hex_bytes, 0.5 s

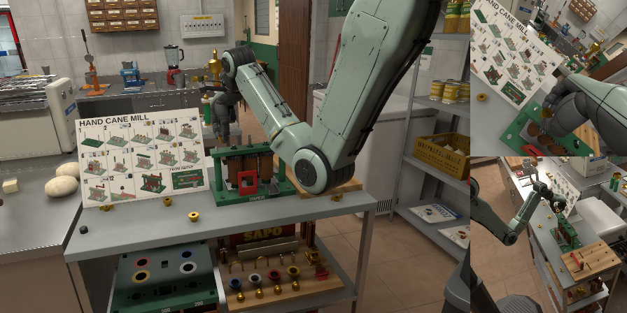R -54 318 931, -1 100 0, -32 0 95, 20, tips 20 35 148, 30 75 150, 8 75 150, -13 51 68. Camera 515, -2 39 92, 100 5 0

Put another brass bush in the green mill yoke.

65C8A28807F87F093AF41800800800800800800800800800800800800
